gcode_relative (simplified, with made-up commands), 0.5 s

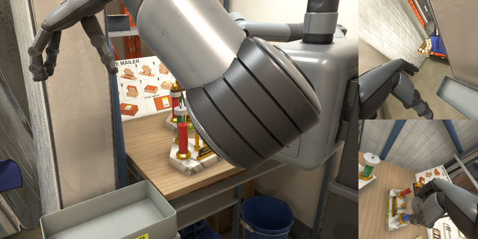R 550 -206 248, 11 -12 -99, 78 63 1, 41, tips 17 17 123, 26 75 125, 6 74 124, -14 43 56. L 291 441 408, 0 -1 -100, -64 -77 1, 96, tips 17 13 122, 29 -106 123, 6 -107 125, -18 -107 121. Base. Camera -200 651 509, 68 -63 -38, -69 -73 -3

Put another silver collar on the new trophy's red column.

T1 G91 G1 X-62.7 Y122.8 Z6.6 A-0.4 B0.1 C-8.7 S26.0
